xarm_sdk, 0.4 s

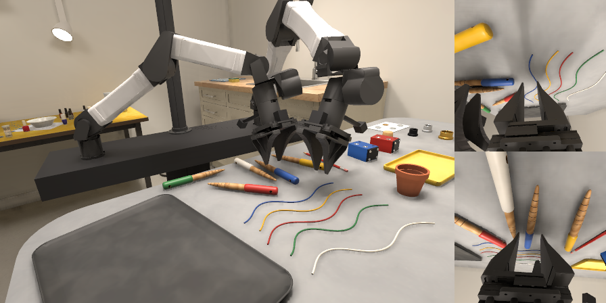R 346 150 41, 43 2 -90, -10 100 -2, 42. L 481 200 51, 7 -45 -89, 99 17 -1, 26. Camera 899 -231 312, -86 38 -34, 43 90 -6
right.set_servo_cartesian([346.3, 149.5, 40.5, -178.8, 25.2, -174.0])
right.set_gripper_position(476)
left.set_servo_cartesian([481.1, 200.3, 51.1, -179.4, 26.9, 99.9])
left.set_gripper_position(291)

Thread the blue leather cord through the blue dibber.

right.set_servo_cartesian([347.1, 147.8, 15.8, -179.1, 25.6, -174.7])
right.set_gripper_position(479)
left.set_servo_cartesian([481.0, 200.3, 51.0, -179.4, 26.9, 99.9])
